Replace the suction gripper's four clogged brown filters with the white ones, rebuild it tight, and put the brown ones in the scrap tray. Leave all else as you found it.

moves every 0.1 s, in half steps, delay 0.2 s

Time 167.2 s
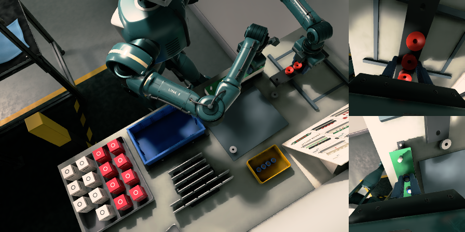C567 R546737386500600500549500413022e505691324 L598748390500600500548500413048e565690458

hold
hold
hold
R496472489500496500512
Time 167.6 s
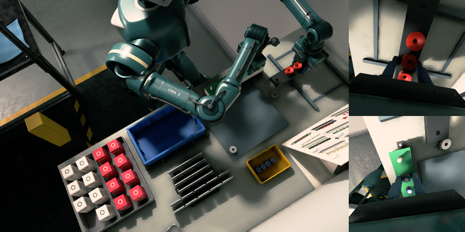C567 R546737386500600500549500413029e505691324 L598748390500600500548500413048e565690458

R493448472500490500500e486468479 L496494499e500498500
R487460444500478500500 L476472495e502480509
R480490420500468500500 L453450492
R474510407500464500500 L427442487
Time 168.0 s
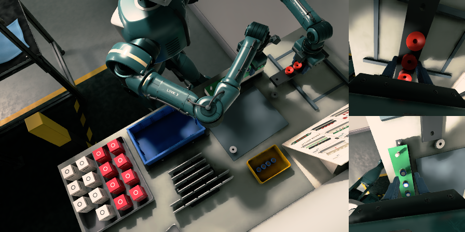C567 R545730382500600500554500416041e504688322 L598747390500600500548500413048e565690458

R476516405500462500500 L409446484
R476518405500462500500 L401450484
R476522407500462500500 L399454484e498474500
R476524407500462500500 L398458481e497476493
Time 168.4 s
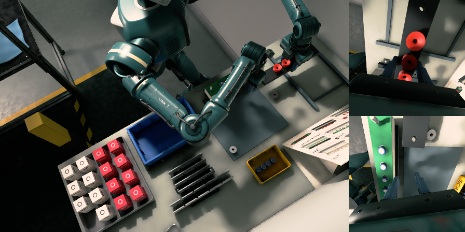C567 R539733360500600500577500436041e489690305 L579734387501600500549500413048e566684461

R476524407500462502500 L394466480e497480485
R476524407498462502500 L392474480e496482479
R478526406498462500500 L391482482e495486473
R476526405500462500500 L392490480e493490462
